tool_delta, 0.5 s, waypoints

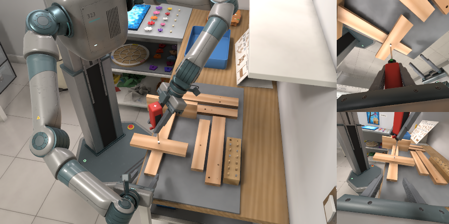R -93 943 601, 22 52 83, 97 0 -25, 71. L -64 835 760, -49 85 -20, 45 5 -89, 42. Base. Camera 1818, -1 71 71, 100 1 0

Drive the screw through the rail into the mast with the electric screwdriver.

R500500500 L504500507500500500490 B500500500
